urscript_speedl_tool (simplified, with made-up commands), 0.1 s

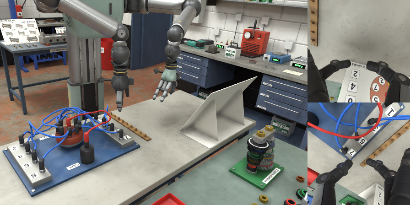R -120 489 1035, 1 100 1, 0 -1 100, 30, tips 0 -23 145, 23 97 134, 0 24 147, -23 99 132. L 107 512 1235, 0 100 -1, 56 1 83, 30, tips 0 25 129, 23 -101 130, 0 -23 131, -23 -103 129. Base. Camera 672, 2 41 91, 100 -6 0

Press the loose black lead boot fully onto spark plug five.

right: speedl(in_tool([-0.087, 0.022, -0.194, 0.00, 0.00, 0.00]), a=5)
right: rq_move(135)
right: set_thumb([0.000, -0.018, 0.002])
right: set_index([0.000, 0.013, -0.019])
right: set_middle([0.000, 0.000, 0.000])
right: set_ring([0.000, 0.000, 0.000])
left: speedl(in_tool([0.000, 0.003, 0.000, 0.00, 0.00, 0.00]), a=5)
left: rq_move(194)
left: set_thumb([0.000, 0.000, 0.000])
left: set_index([0.000, 0.000, 0.000])
left: set_middle([0.000, 0.000, 0.000])
left: set_ring([0.000, 0.000, 0.000])
set_base([0.000, 0.000, 0.00])
